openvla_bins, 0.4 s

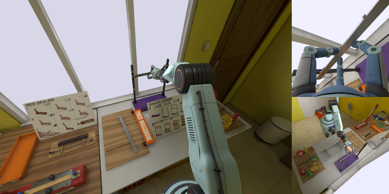R 50 -213 926, -35 -30 89, 20 90 38, 42, tips 0 -13 134, 33 21 146, -32 16 147. Base. Camera 1578, 0 -75 -66

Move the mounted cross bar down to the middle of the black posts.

129 157 154 133 128 128 50 128 128 128 128 128 128 128 128 128 128 128 128
